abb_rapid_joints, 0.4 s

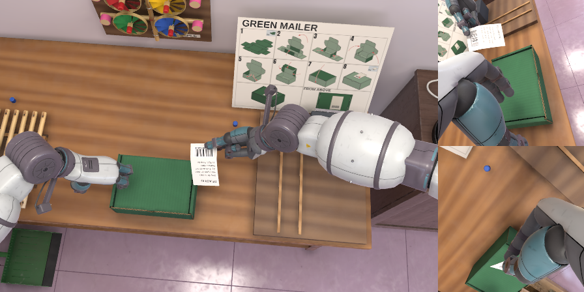R joints 107 38 -113 103 -70 41 -39, 651 48 1015, -2 94 -34, 0 -34 -94, 0, tips 21 50 153, 25 65 154, 9 55 79. L joints 61 72 -52 116 92 -71 -37, 539 325 1021, -3 18 -98, -26 95 19, 72, tips 21 -12 154, 30 -104 155, 6 -104 155. Torso joints 539. Base. Camera 280 18 2100, 32 1 -95, 2 -100 0
T_ROB_R: MoveAbsJ [106.9,37.8,-113.2,102.9,-70.3,40.8,-39.3], vmax, fine, tool0;
T_ROB_R: g_MoveTo 0.0;
T_ROB_R: Set_thumb [21.4,49.8,152.6];
T_ROB_R: Set_index [25.0,65.4,154.2];
T_ROB_R: Set_middle [8.7,55.5,78.9];
T_ROB_L: MoveAbsJ [61.2,71.6,-52.1,116.2,92.2,-70.6,-37.4], vmax, fine, tool0;
T_ROB_L: g_MoveTo 72.1;
T_ROB_L: Set_thumb [21.1,-11.6,153.6];
T_ROB_L: Set_index [29.8,-104.1,154.6];
T_ROB_L: Set_middle [6.1,-104.1,154.5];
Set_torso [538.8];
Set_base [0.0,0.0,0.0];

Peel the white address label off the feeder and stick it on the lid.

T_ROB_R: MoveAbsJ [108.9,27.6,-115.7,104.3,-78.2,37.7,-23.5], vmax, fine, tool0;
T_ROB_R: Set_thumb [23.4,58.7,149.7];
T_ROB_R: Set_index [26.3,58.4,151.6];
T_ROB_R: Set_middle [8.8,55.4,78.9];
T_ROB_L: MoveAbsJ [61.2,71.7,-52.0,116.3,92.3,-70.5,-37.5], vmax, fine, tool0;
T_ROB_L: g_MoveTo 71.9;
T_ROB_L: Set_thumb [21.2,-11.5,153.6];
T_ROB_L: Set_index [29.8,-104.0,154.6];
T_ROB_L: Set_middle [6.1,-104.3,154.6];
